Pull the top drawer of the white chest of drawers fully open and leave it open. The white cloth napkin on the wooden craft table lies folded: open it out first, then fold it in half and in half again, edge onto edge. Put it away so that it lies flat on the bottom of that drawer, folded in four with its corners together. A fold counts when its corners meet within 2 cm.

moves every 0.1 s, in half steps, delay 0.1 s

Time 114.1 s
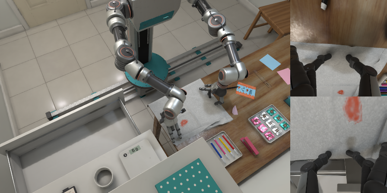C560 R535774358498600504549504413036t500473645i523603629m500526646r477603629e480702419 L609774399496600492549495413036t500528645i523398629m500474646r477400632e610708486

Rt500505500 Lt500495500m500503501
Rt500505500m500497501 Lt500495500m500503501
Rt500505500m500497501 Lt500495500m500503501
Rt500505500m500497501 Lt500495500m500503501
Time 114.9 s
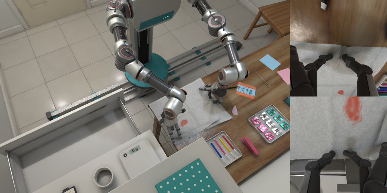C560 R535774358498600504549504413018t500483645i523603629m500519646r477603629e480702419 L609774399496600492549495413021t500517645i523398629m500478646r477401632e610708486

Rt500505500m500497501 Lt500495500m500503501
Rt500505500m500497501 Lt500495500m500503501
Rt500505500m500497501 Lt500495500m500503501
Rt500505500m500497501 Lt500495500
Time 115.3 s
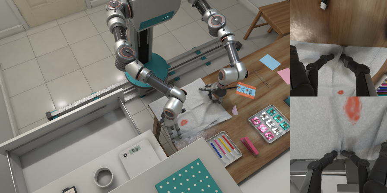C560 R535774359498600504549505413009t500488645i523603629m500515646r477603629e480703419 L609774399496600492549495413013t500512645i523398629m500482645r477401632e610708486

Rt500505500m500497501 Lt500495500m500503501
Rt500505500m500497501 Lt500495500
Rt500505500m500497501 Lt500495500m500503501
Rt500505500m500496501 Lt500495500m500503501
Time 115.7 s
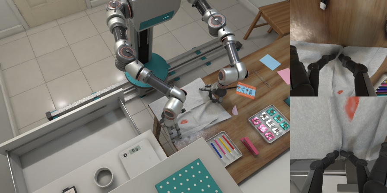C560 R535774359498600504549505413000t500493645i523603629m500511646r477603629e480703419 L609774398497600491549494413005t500508645i523398629m500485646r477401632e610708486

Rt500505500m500496500 Lt500495500m500503501
Rt500508497i500499501m500490496r500499501 Lm500503501
Rt500522487i500495504m500469482r500495504 Lm500504500
Rt500533476i500494505m500454464r500494505 Lm500505500
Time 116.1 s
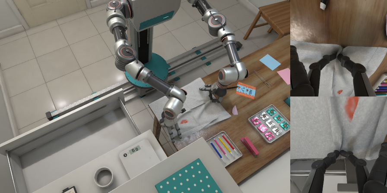C560 R535774359498600504549505413000t500494646i523602629m500511647r477602629e480702419 L609774398497600491549494413001t500505646i523398629m500487647r477401632e610708486

Rt500536472i500494505m500450457r500494505 Lt500491496m500510496
Ri500494505r500494505 Lt500478487i500505504m500530483r500500499
Rt500531476i500494505m500454461r500494505 Lt500467476i500506505m500545466r500503502
Ri500493505r500493505 Lt500464472i500506505m500549460r500505504
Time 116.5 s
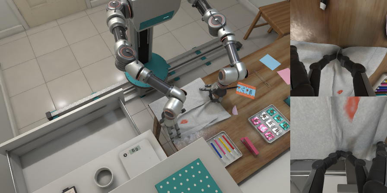C560 R535774359498600504549505413000t500499643i523595635m500508645r477595635e480703419 L609774398497600491549494413000t500504645i523400631m500487646r477402633e610708486

Ri500493504r500493504 Li500506505r500505504
Ri500494504r500493504 Lt500465473i500506505r500503502
Ri500494504m500453460r500493504 Li500507505r500503502
Ri500493504r500493504 Li500507504
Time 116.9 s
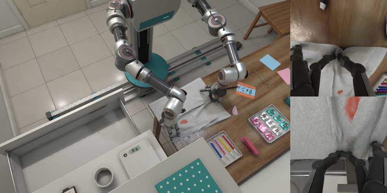C560 R535774359497600504549505413000t500499643i523588640m500508646r477587640e480703419 L609774398497600491549494413000t500504645i523406637m500487646r477409639e610708486

Ri500496502r500493504 Li500505503r500503502
Li500506503r500503502
Ri500498501 Li500507504
Ri500497502
R500504500 L500506500i500506503
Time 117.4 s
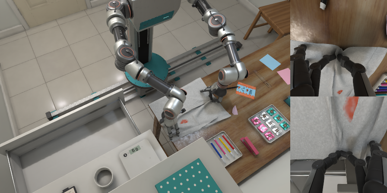C560 R535774359498600504549505413000t500499643i523584643m500508646r477583643e480702419 L609774398497600491549494413000t500504645i523414641m500487646r477413641e610708486

R499494504498500500500 L497494503
R500478508497500497500i500499500 L494480507498500500500
R499462512495500497500i500501499 L489462510496500499500i500505502
R498454516493500496500i500501499r500499500 L488452514497500497500
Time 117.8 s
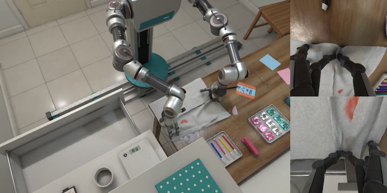C560 R535772359499600502549503413000t500499643i523581644m500508646r477580644e476700418 L609772399497600491549494413000t500504645i523419644m500487646r477413641e613705487

R499456514493500496500i500498500r500499500 L489458512
R500470508495500497500i500497501r500499500e475472502 L494470509498500500500
R501486504499500498500t500527478i500496502m500454461r500497501 L497486503
Rt500522483i500493503m500460470r500493503
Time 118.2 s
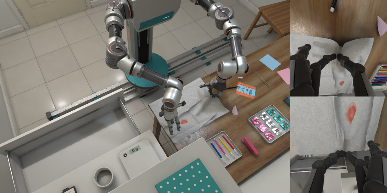C560 R535763362501600497549497413000t500499643i523580644m500508646r477579645e468694418 L606763401499599489549491413000t500504645i523422645m500487646r477413641e618697490

Rt500517487i500493503m500467477r500493503
Rt500511492i500493503m500476485r500493503 L498500500
Rt500505496i500493503m500485492r500493503
Rt500500499i500493503m500496498r500493502
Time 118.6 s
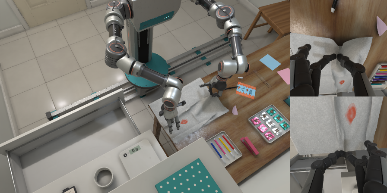C560 R535763362502600497549497413000t500497643i523573647m500508646r477572648e468693418 L606763402498599489549491413000t500504645i523422645m500487646r477413641e619697490

Rt500497500i500501499m500501500r500502499
Ri500511495r500512495
Ri500516493r500517493
Rt500503498i500516492m500493497r500517492
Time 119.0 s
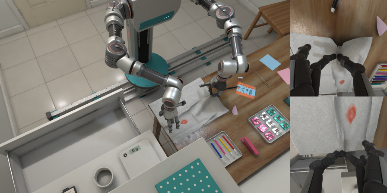C560 R535763362502600497549497413000t500493643i523571648m500509646r477571648e468693418 L606763402498599489549491413000t500504645i523422645m500487646r477413641e619697490

Rt500496501i500525484m500502502r500526483
Rm500502502r500521486
Ri500515489m500501502
Rm500498500
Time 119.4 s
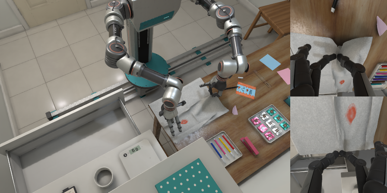C560 R535763362502600497549497413001t500491643i523597634m500510647r477597634e468693418 L606763402498599489549491413000t500504645i523422645m500487646r477413641e619697490

Rt500499501m500496500
Rt500500501
Rt500507496i500498502m500483491r500499500
Rt500522487i500495504m500465475r500497502
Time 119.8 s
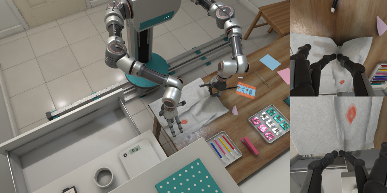C560 R535763362502600497549497413000t500489644i523602629m500508647r477601630e468693418 L606763402498599489549491413000t500504645i523422645m500487646r477413641e619697490

Rt500532477i500494505m500455457r500494505
Rt500527481i500494505m500461466r500492506
Rt500520487i500494505m500468475r500490507
Rt500513492i500493505m500475483r500490506
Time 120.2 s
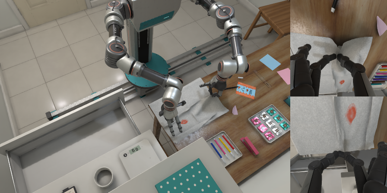C560 R535763362502600497549497413000t500493642i523597634m500503645r477593637e468693418 L606763402498599489549491413000t500504645i523422645m500487646r477413641e619697490

Rt500493503i500507494m500505503r500513489
Rt500494502
Rt500494502m500506503
Rt500497501m500502501
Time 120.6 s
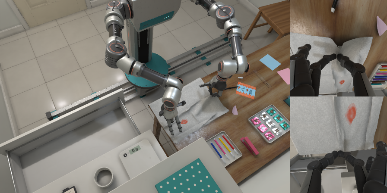C560 R535763362502600497549497413000t500490643i523596635m500504646r477588641e468693418 L606763402498599489549491413000t500504645i523422645m500487646r477413641e619697490

hold
Rt500500501m500499500
Rt500506497i500499501m500485492r500504496
R500502498t500510495i500497502m500480489
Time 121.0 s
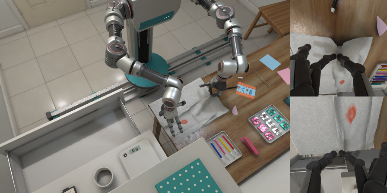C560 R535763362502600497549497413003t500486644i523602629m500507647r477598634e468693418 L606763402498599489549491413000t500504645i523422645m500487646r477413641e619697490

R500506498t500500498i500498502m500495495
R500510498502500500500t500485501i500501500m500519502
R501512496503500503500t500478502m500531503
R501514496503500503500t500480502r500504497
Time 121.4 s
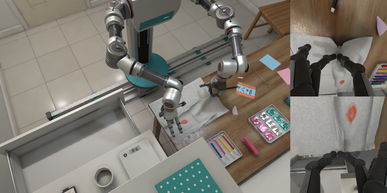C560 R535764362501600498549498413008t500483643i523602630m500508644r477597634e469694418 L606763402498599489549491413000t500504645i523422645m500487646r477413641e619697490

R501514496
R501514496504500501500t500494500i500502498m500507500
R501512496r500504496
R501512496501500502500
